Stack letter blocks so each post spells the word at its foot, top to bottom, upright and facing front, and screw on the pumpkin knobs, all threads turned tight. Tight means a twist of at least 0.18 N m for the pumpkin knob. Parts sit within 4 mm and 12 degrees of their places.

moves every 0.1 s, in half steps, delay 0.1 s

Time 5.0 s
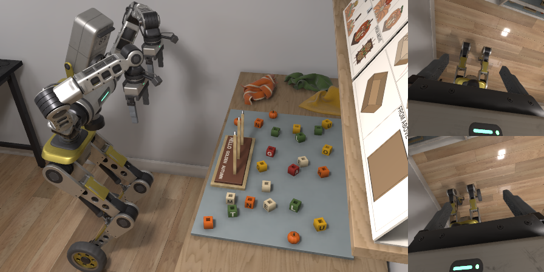C536 R439694545500600500479500402110e378661513 L447690614500600500479500402110e423651680

hold
R500496500 L500496500
R500484500e500484500 L500484500e500484500
R500468500e500466500 L500468500e500466500
R500454500e500456500 L500456500e500458500
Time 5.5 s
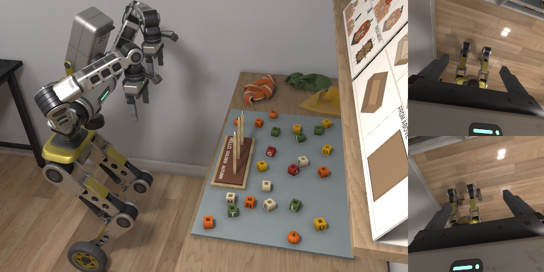C536 R439690545500600500479500402110e378657513 L447686614500600500479500402110e423648680

R500448500e502454504 L500448500e499458497
R500454500e501458503 L500452500e499458497
R500458500e500460500 L500458500e498460499
R500460500e500460500 L500462500e500460500
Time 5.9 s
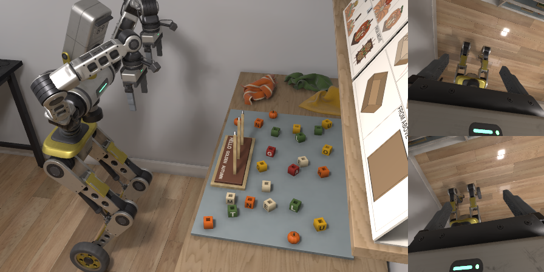C536 R439678545500600500479500402110e378648514 L447675614500600500479500402110e423638680

R500462500e500460500 L500462500e500460500
R500464500e498460499 L500462500e502460501
R500466500e499462497 L500466500e501460503
R500476500e499468494 L500476500e502464504
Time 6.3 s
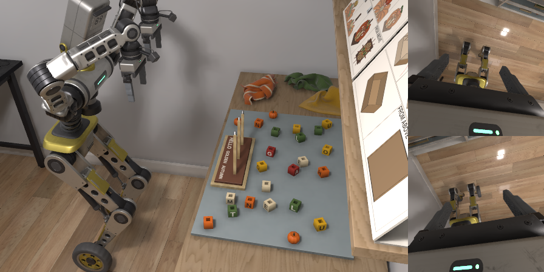C536 R439670545500600500479500402110e378639514 L447667614500600500479500402110e423629680

R500490500
hold
hold
hold
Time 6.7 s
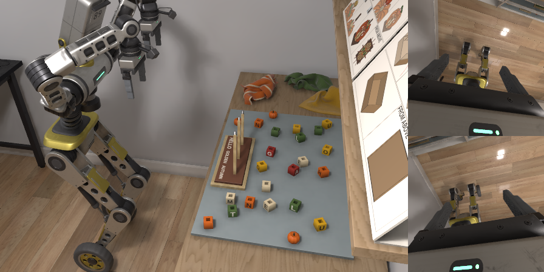C536 R439669545500600500479500402110e378637513 L447666614500600500479500402110e424627680

hold
B500500499
B500500493
B500500483
B500500472
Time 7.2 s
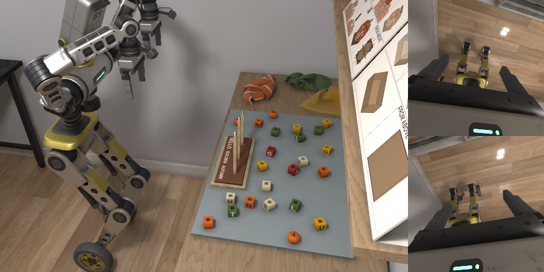C536 R436669543500600500476500403110e375637513 L447666611500600500476500403110e425627679

R498500499 B500500461
R498500499 B500500451
L499500497 B500500443
R498500499 B500500436
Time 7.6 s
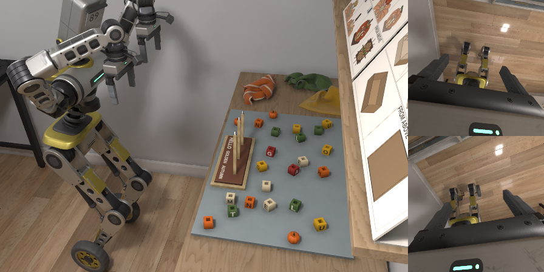C536 R425669533500600500463500407110e360637512 L445666599500600500463500407110e433627669

B500500430
B500500426
B500500424
B500500424
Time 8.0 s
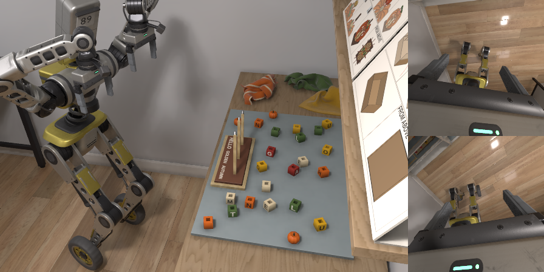C536 R404669521500600500443500418110e335637515 L438666581500600500443500418110e442627651

B500500426
B500500429
B500500433
B500500439
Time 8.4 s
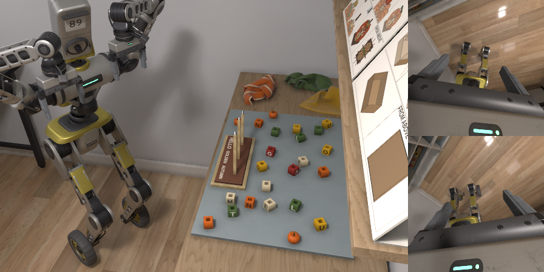C536 R378669514500600500425500434110e313637523 L426666563500600500425500434110e447627632

B500500447
B500500456
B500500465
B500500476
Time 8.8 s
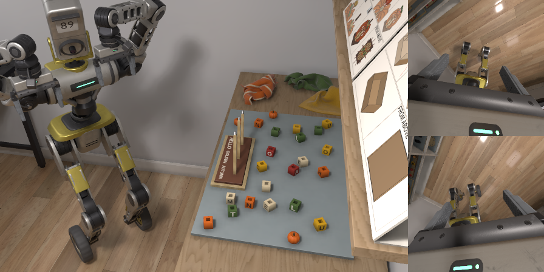C536 R365669512500600500417500444110e300637531 L418666555500600500417500445110e448627620

R503500499 L502500501 B500500488
B502500500
B509500511
B518500522
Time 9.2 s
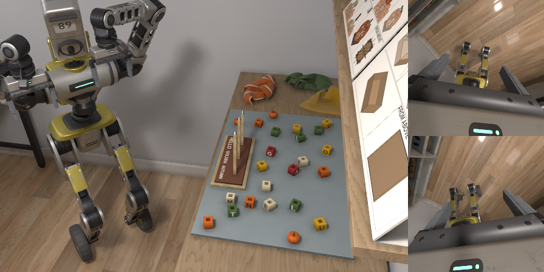C536 R367669511500600500417500444110e300637530 L420666554500600500417500444110e449627618

L504500498 B527501533
R504502498 B536502544
B543502553
L503502499 B550502560
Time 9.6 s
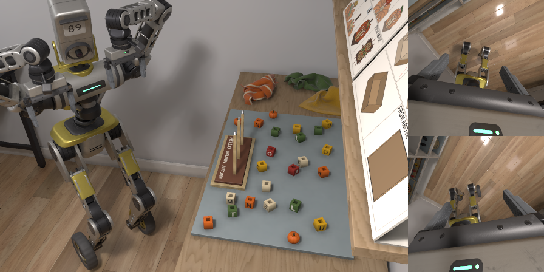C536 R393669499500600500427500432110e321637511 L440666550500600500426500432110e458627618

R501500498 B555503566
R503500499 B558504572
B561505575
B562505576
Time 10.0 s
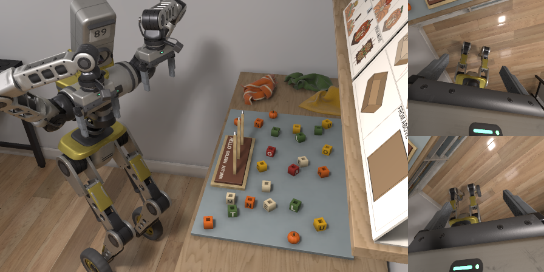C536 R431669489500600500441500419110e362637485 L466666549500600500441500419110e472627619

B561504575
B559504573
R499498502 B557504570
B552503564
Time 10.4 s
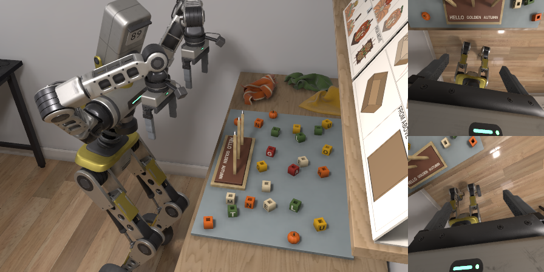C536 R481669488500600500463500407110e410637468 L500666555500600500463500407110e487627623

B546502557
B539502548
B531502539
B523501528
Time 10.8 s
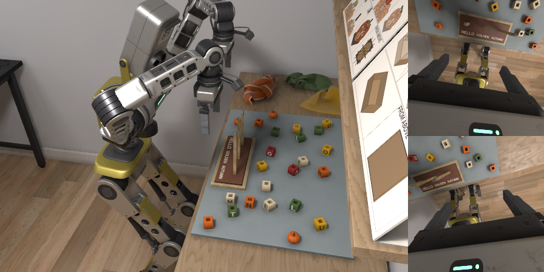C536 R506669493500600500476500403110e444637463 L516666561500600500475500403110e495627628

R496500499 B514500517
R495500497 L497498498
hold
hold
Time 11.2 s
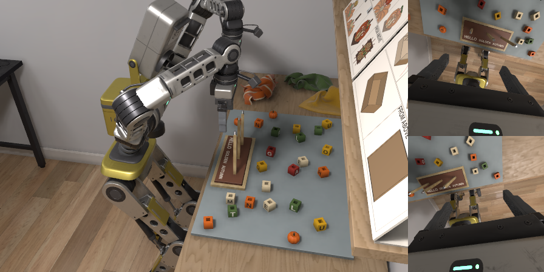C536 R511669494500600500478500402110e450637463 L519666563500600500478500402110e497627629

hold
hold
hold
hold
hold
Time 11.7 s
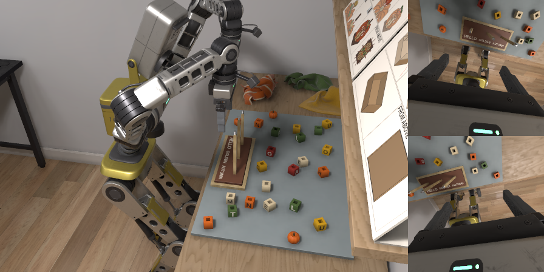C536 R511669494500600500478500402110e450637463 L519666563500600500478500402110e497627629

L498500496496498502500
L494502488492494504500
L491502482488490506500
L488500472483486510500e500502507
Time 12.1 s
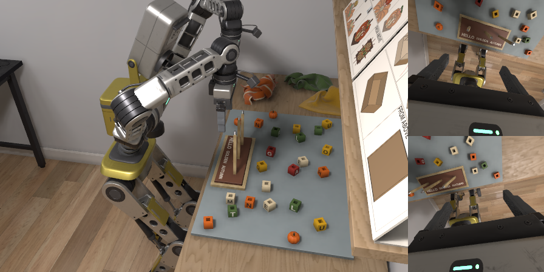C536 R511669494500600500478500402110e450637463 L518666559496600493484492402110e497628630

L482498466477484516500e500502510
L480496459473478518500e503504514
L477490452470472523500e503504517
L476482447465468529500e503506517
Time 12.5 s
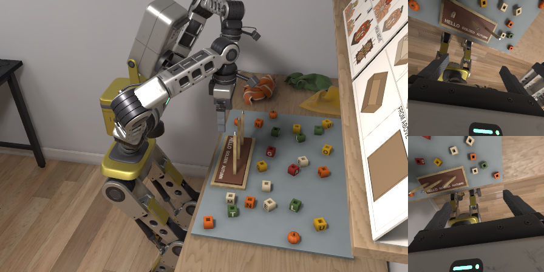C536 R511669494500600500479500402110e450637463 L514665551486595473502473404110e498628632

L477474442462464534500e504508519
L478464441461460541500e505508521
L481450440461454549500e504508522
L489438442460450555500e505510525
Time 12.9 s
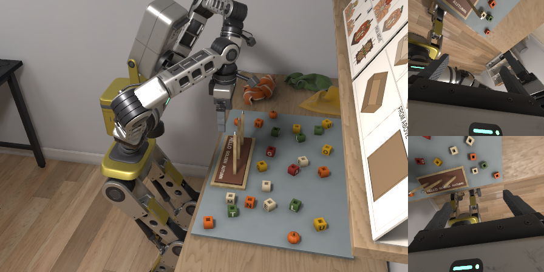C536 R511669494500600500479500402110e450637463 L509655536472572437548454426110e499630636

L502428445459448562500e505510525
L516418453460446572500e505512525
L532414464461444580500e505514528
L552412475461442587500e504514529
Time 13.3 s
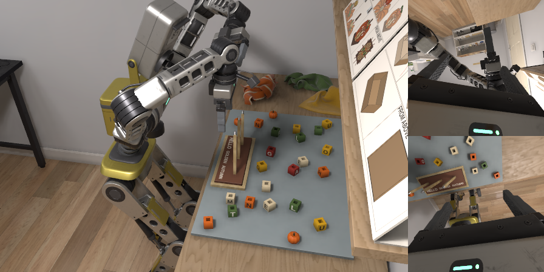C536 R511669494500600500478500402110e450637463 L514637527475532409593480468110e500632642

L571416489461442595500e504514529
L590426504462442600500
L604442521463444606500
L617464538461444609500
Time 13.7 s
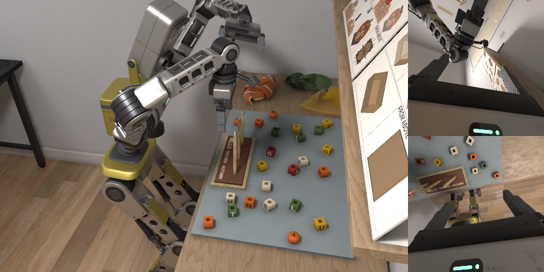C536 R511669494500600500478500402110e450637463 L534622529509496400585553506110e500635648

L626488553461444612500
L625516565461446612500
L616540575461446609500
L606566586462446607500
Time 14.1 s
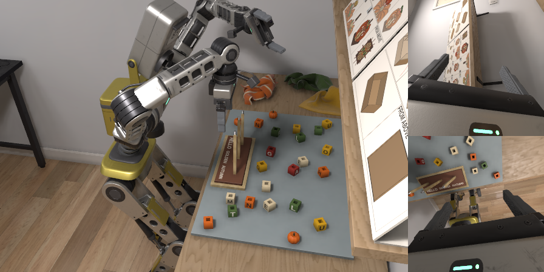C536 R511669494500600500478500402110e450637463 L558626542549494413522597506110e500639654

L591584593464444604500
L572596596466444598500
L550602600468442592500
L530604601472444585500e500522524
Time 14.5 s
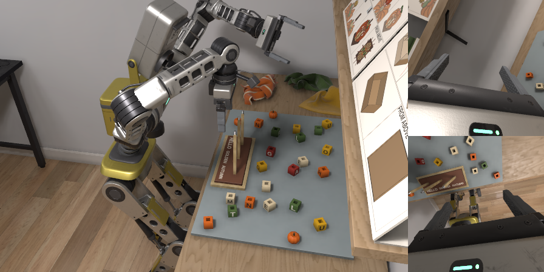C536 R511669494500600500478500402110e450637463 L575647563576524439452584473110e500643660

L511598596477446579500e500520524
L495592591480448574500e498516520
L482584585485450567500e496516519
L472572578488454560500e496516517
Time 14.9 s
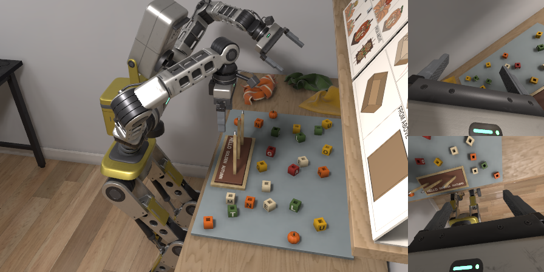C536 R511669494500600500478500402110e450637462 L574667584572559463434542438110e499648666

L465562571491458555500e496514517
L461550563494462547500e494512515
L460542555496468541500e495512514
L460534548498472538500e496510512
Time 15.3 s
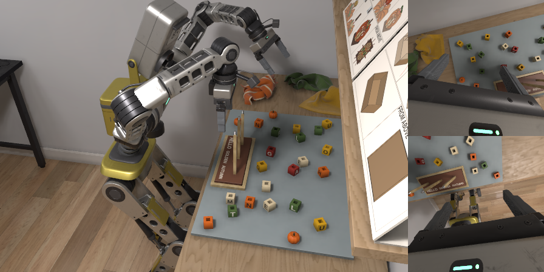C536 R511669494500600500479500402110e450637463 L566679598554581477444514418110e498651670

L464526538499476533500
L468520532498482528500
L473514525500486522500
L480510518500490514500
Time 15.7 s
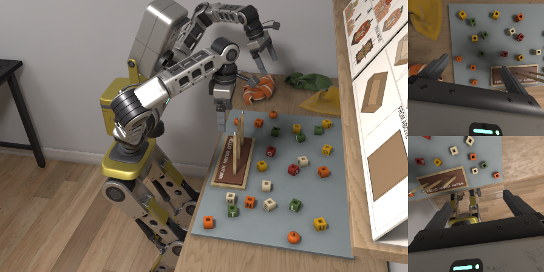C536 R511669494500600500478500402110e450637462 L558684605538591483456502410110e497653672

L488506511500494510500
L494504505
hold
hold
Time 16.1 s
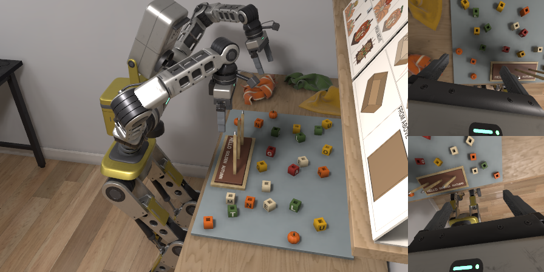C536 R511669494500600500478500402110e450637462 L557685607534593484458500409110e497653672

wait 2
R500500500501502498500
R499498502504504498500
R497498501507508497500
R497496501508512496500e484500499
